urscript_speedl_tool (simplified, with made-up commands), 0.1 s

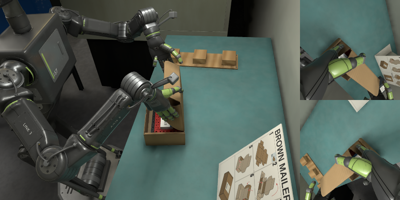R -11 588 649, 17 33 93, 29 89 -36, 74, tips 71 60 100, 27 144 96, 5 154 101, -19 147 95, -13 28 74. L -3 587 769, 5 32 -95, -33 -89 -32, 73, tips 74 -61 98, 27 -144 96, 4 -154 100, -16 -145 96, -18 -38 55. Base. Camera 1690, -8 69 72, 99 11 0

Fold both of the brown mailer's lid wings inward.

right: speedl(in_tool([0.000, 0.000, 0.000, 0.00, 0.00, 0.00]), a=5)
right: rq_move(52)
right: set_thumb([0.012, -0.008, 0.000])
right: set_index([0.000, 0.000, 0.000])
right: set_middle([-0.006, -0.006, 0.011])
right: set_ring([0.003, -0.011, 0.011])
right: set_little([0.001, 0.003, -0.012])
left: speedl(in_tool([0.004, 0.000, -0.001, 0.00, -0.04, 0.01]), a=5)
left: rq_move(63)
left: set_thumb([-0.012, 0.001, 0.008])
left: set_index([0.000, 0.000, 0.000])
left: set_middle([-0.004, 0.016, 0.024])
left: set_ring([-0.003, 0.012, 0.025])
left: set_little([-0.009, -0.005, -0.004])
set_base([0.000, 0.000, 0.00])
